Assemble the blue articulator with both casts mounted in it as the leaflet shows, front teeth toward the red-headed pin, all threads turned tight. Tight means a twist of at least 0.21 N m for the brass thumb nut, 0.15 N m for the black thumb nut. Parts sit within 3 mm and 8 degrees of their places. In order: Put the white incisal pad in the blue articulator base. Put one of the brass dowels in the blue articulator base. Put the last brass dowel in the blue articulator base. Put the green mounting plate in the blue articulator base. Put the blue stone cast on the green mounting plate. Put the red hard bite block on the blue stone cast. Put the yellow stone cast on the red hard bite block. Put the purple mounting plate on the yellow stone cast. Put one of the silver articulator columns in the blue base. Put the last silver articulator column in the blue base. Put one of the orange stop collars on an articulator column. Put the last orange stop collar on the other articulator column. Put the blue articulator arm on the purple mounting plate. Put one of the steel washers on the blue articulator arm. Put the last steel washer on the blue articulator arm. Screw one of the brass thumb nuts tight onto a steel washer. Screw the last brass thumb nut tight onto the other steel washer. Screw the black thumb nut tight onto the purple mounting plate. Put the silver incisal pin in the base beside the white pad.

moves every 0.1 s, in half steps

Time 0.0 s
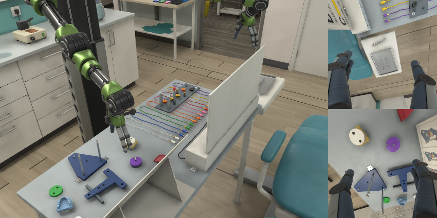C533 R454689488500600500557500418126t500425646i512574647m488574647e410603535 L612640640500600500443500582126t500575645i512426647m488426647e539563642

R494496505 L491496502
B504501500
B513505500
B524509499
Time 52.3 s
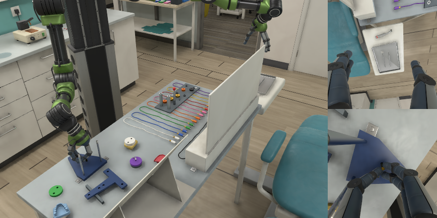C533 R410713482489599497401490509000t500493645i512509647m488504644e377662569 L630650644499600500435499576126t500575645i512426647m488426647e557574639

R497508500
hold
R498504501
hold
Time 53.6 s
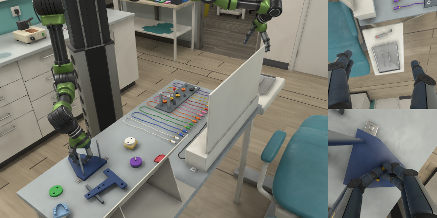C533 R410716482489599497401489509000t500493645i512509647m488504644e377662569 L630650644499600500435499576126t500575645i512426647m488426647e557574639

Rt500501500i500497499m500499500
Rt500499500i500501500m500501500
R497498503t500498500i500502500m500503500
R496482501t500497500i500503500m500504500
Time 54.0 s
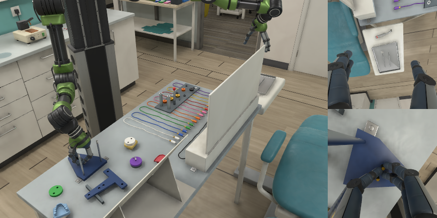C533 R410716482489599497401489509000t500491646i512512647m488505644e377662569 L630650644499600500435499576126t500575645i512426647m488426647e557574639

R497460500t500501500i500499500m500501500
R496430495500500497500t500495499i500504499m500504500
R495406494t500487500i500511500m500514502
R488392486502502496500t500478500i500520500m500523502
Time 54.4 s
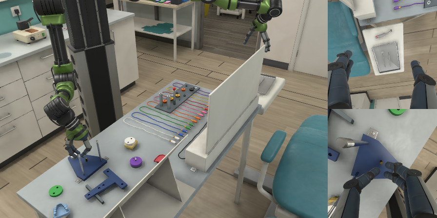C533 R410702481490599497401491509015t500483645i512517647m488513645e377661568 L630650644499600500435499576126t500575645i512426647m488426647e557574639

R485388476502502496500t500473500i500526500m500529502
R477400462502504496500i500518500
R472418450502502496500
R465444438502502496500t500496500
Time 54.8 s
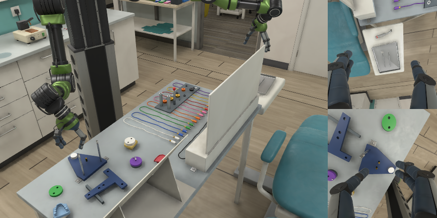C533 R406685474493600497401493511060t500461645i512538647m488537647e378659559 L630650644499600500435499576126t500575645i512426647m488426647e557574639

R460466426502502496500
R455494415502504496500
R451516407503504495500m500501500
R452538412
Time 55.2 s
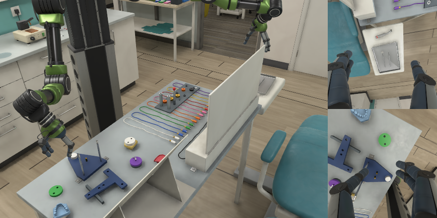C533 R398685459496600500401496513061t500460645i512538647m488538647e376654546 L630650644499600500435499576126t500575645i512426647m488426647e557574639

R456556422500502494500
R465578438499502496500
R472596453499502496500
R482604470499502496500
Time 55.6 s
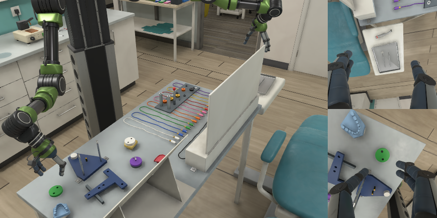C533 R392699447499600501401499514061t500460645i512538647m488539647e374649537 L630650644499600500435499576126t500575645i512426647m488426647e557574639

R488602484
R495584494
R497564500
R498536501
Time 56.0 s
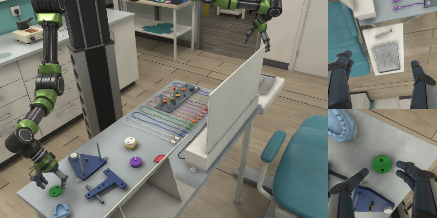C533 R391714446500600500401500514061t500460645i512538647m488539647e373648534 L630650644499600500435499576126t500575645i512426647m488426647e557574639

hold
hold
hold
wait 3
R498510501
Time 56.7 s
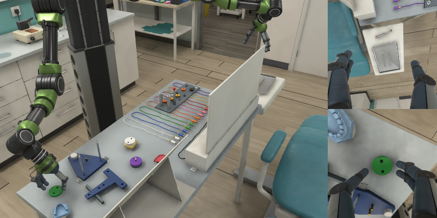C533 R392715446500600500401500514061t500460645i512538647m488539647e373648534 L630650644499600500435499576126t500575645i512426647m488426647e557574639

R498520501500498500500
R498524501
R498522501t500504500i500496500m500496500
Rt500505500i500495500m500495500
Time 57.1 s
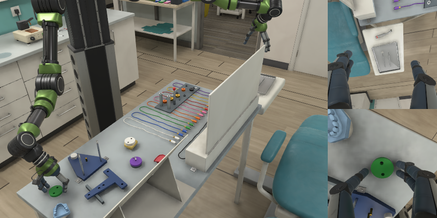C533 R392719446499600500401499514061t500461646i512538647m488538647e373647534 L630650644499600500435499576126t500575645i512426647m488426647e557574639

R497506500t500505500i500495500m500495500
Rt500505500i500495500m500495500
Rt500502500i500499500m500499500
Rt500505499i500496499m500496499
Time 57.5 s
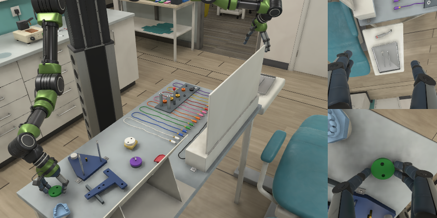C533 R392719446499600500401499513051t500466646i512534647m488533647e373647533 L630650644499600500435499576126t500575645i512426647m488426647e557574639

R498500501500502497500t500509498i500492499m500493499
R498500501500500497500t500514497i500489498m500489498
R498496501
R498482501500500500500t500513497i500489498m500489498
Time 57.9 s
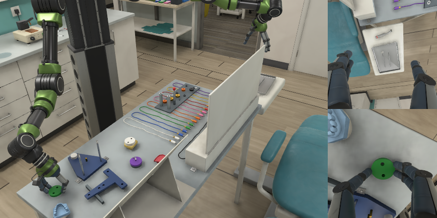C533 R392719446500600500401500514047t500468645i512532647m488532646e373647533 L630650644499600500435499576126t500575645i512426647m488426647e557574639

R498458501500502500500
R498428504500508500500
R501406510500512500500m500489498
R507392520500516500500
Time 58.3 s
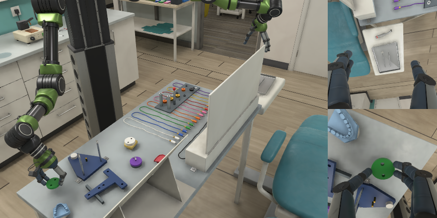C533 R392706447500600500402500519047t500468645i512532647m488532646e373649536 L630650644499600500435499576126t500575645i512426647m488426647e557574639

R512388529500518500500
R518396542502518499500
R523408554503520500500
R532430570503520500500
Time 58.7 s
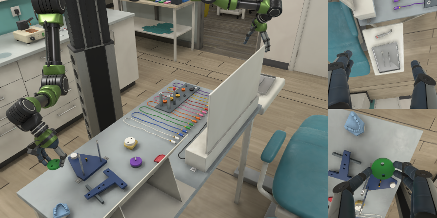C533 R396687455500600500405500530047t500468645i512532647m488532646e374653543 L630650644499600500435499576126t500575645i512426647m488426647e557574639

R539450582500520500500
R545474591500520500500
R546492595502520499500
R542516591502520499500
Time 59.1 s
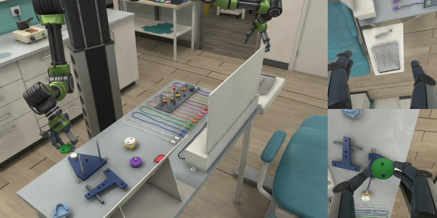C533 R405683471500600499409500542047t500468645i512532647m488532646e377658556 L630650644499600500435499576126t500575645i512426647m488426647e557574639

R537538579502518499500
R528562563502518499500
R521580548502516499500
R513594534500514500500
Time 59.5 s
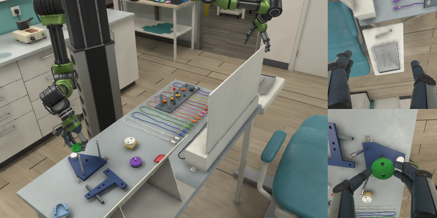C533 R410695482500600500415500552047t500468645i512532647m488532646e376662571 L630650644499600500435499576126t500575645i512426647m488426647e557574639

R507598520500512500500
R504582510500508500500
R498560504500506500500
R498534501
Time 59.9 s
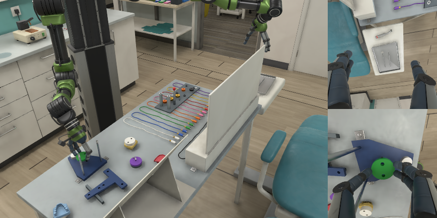C533 R411709484500600501417500556047t500468645i512532647m488532646e375663577 L630650644499600500435499576126t500575645i512426647m488426647e557574639

hold
hold
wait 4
R497500500
R497504500500498500500
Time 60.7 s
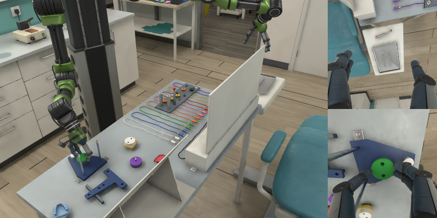C533 R411710484500600500418500557047t500468645i512532647m488532646e375663577 L630650644499600500435499576126t500575645i512426647m488426647e557574639

R499506498
R500508500500498497500
R500508500
hold
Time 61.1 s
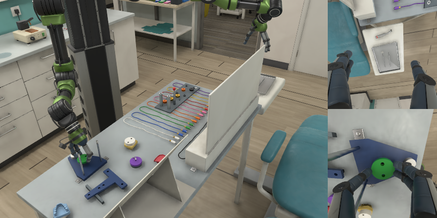C533 R412711484501600500417501556047t500468645i512532647m488532646e375663577 L630650644499600500435499576126t500575645i512426647m488426647e557574639

R496504501
R496504501
R497506500
R497508500
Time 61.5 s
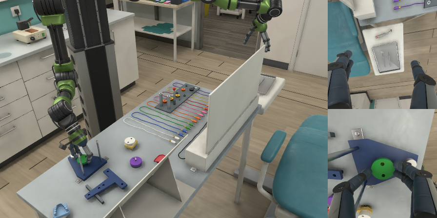C533 R412712484501600500417501556047t500468645i512532647m488532646e375663577 L630650644499600500435499576126t500575645i512426647m488426647e557574639

R497508500
R497510500
R498512501
R498512501
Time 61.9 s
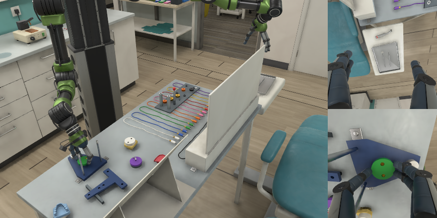C533 R412715484501600500417501556047t500468645i512532647m488532646e375663577 L630650644499600500435499576126t500575645i512426647m488426647e557574639

R498510501
R497510500
R497508500
hold
